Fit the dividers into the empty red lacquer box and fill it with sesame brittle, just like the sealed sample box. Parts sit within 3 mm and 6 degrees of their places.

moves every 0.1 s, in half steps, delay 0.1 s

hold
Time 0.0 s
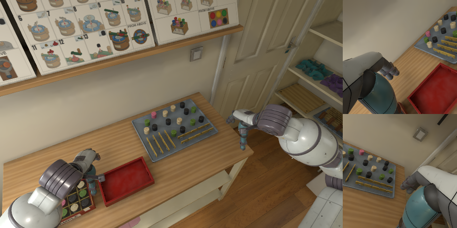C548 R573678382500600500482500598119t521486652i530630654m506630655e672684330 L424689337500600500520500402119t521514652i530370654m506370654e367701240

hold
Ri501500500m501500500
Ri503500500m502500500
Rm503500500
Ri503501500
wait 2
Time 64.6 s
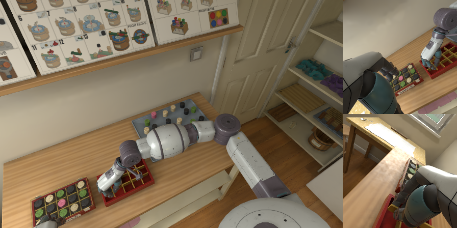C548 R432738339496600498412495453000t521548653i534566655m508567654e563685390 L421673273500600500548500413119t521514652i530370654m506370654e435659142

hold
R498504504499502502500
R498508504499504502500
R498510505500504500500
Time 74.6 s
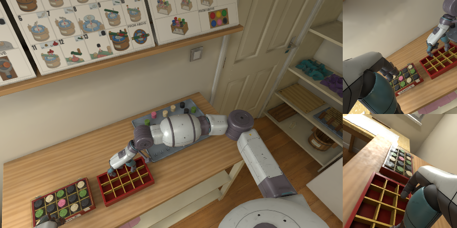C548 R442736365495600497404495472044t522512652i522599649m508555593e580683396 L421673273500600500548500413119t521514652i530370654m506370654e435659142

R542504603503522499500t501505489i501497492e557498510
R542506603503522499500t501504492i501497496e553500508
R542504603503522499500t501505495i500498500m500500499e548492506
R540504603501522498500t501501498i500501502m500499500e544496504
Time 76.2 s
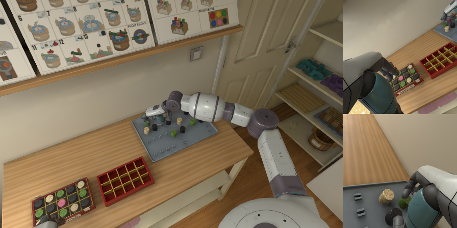C548 R475741444497600502404497529027t524525633i525592635m508554593e609684399 L421673273500600500548500413119t521514652i530370654m506370654e435659142

hold
hold
hold
R502512501t500501500i500499500
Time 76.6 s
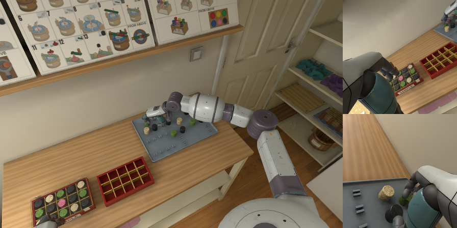C548 R476744444498600502405497530028t524525633i525592635m508554593e608685399 L421673273500600500548500413119t521514652i530370654m506370654e435659142

R504524502499500502500t500504500i500496500
R504530502t500505500i500495500e504510500
R502524501t500505500i501495500
R500514500i501495500
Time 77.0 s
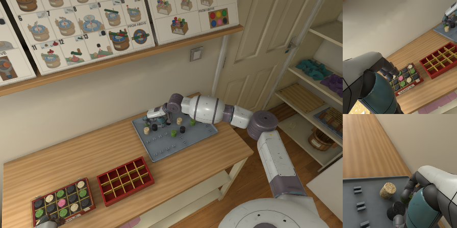C548 R476748445497600502405497530023t524528633i525588635m508554593e609687399 L421673273500600500548500413119t521514652i530370654m506370654e435659142

Rt500502500i501495500
Rt500502500i500495500
Rt500502500i500498500
Rt500499499i500499499m500500499
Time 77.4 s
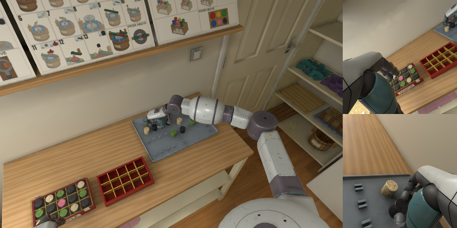C548 R476749445497600502405497530017t524531633i526583635m508554593e609688399 L421673273500600500548500413119t521514652i530370654m506370654e435659142

Rt500501499i500498499m500499496
hold
Rt500503499i500496499m500500496
Rt500503499m500500496
R500496500i501496499m500500496
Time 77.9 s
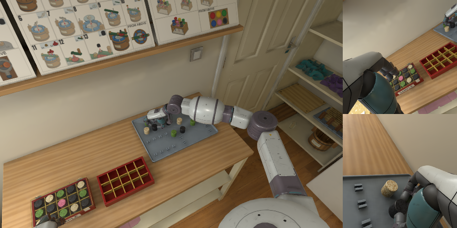C548 R476749445497600502405497530016t524532633i526582635m508554589e609688399 L421673273500600500548500413119t521514652i530370654m506370654e435659142

R500484500m500500496
R498468499m500500496
R493442490m500500496
R484428476e494460499
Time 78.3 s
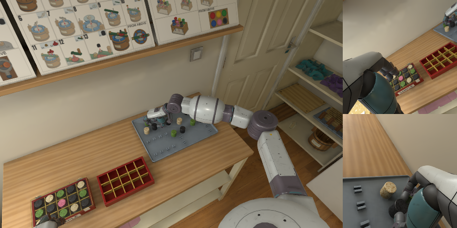C548 R476746445497600502405497530015t524533633i526582635m508554584e609687399 L421673273500600500548500413119t521514652i530370654m506370654e435659142

R464442447m500501498e483460499
R447474422e472474499
R436496407e461482498
R434500406e455484498
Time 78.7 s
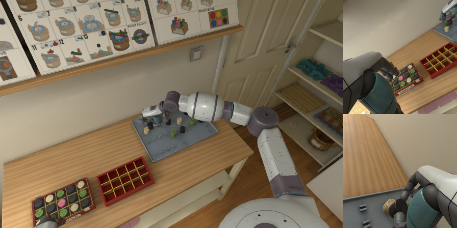C548 R470736435497600502405496530015t524533633i526582635m508555581e606680398 L421673273500600500548500413119t521514652i530370654m506370654e435660142

R435500404e456486496
R437500405e450486495
R436498407e446488494
R436500407e442490492
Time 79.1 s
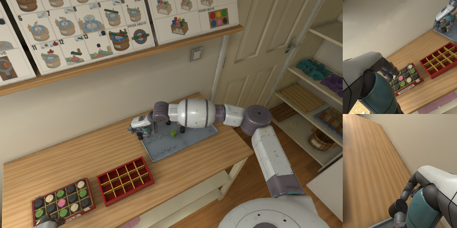C548 R456735416497600502405496530015t524533633i526582635m508555581e596677398 L421673273500600500548500413119t521514652i530370654m506370654e435659142

R434500406e437490490
R436500407e438490488
R437500405e430488485
R437498405e429488482
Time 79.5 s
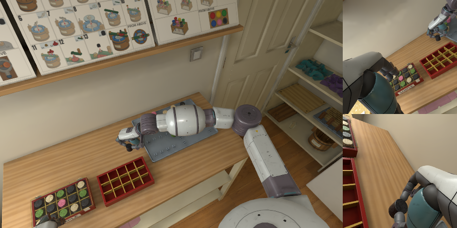C548 R443736397497600502405497530015t524533633i526582635m508555581e584675396 L421673273500600500548500413119t521514652i530370654m506370654e435659142

R434500406e428492480
R434500406e425494476
R436500407e424496473
R437500409e428492471
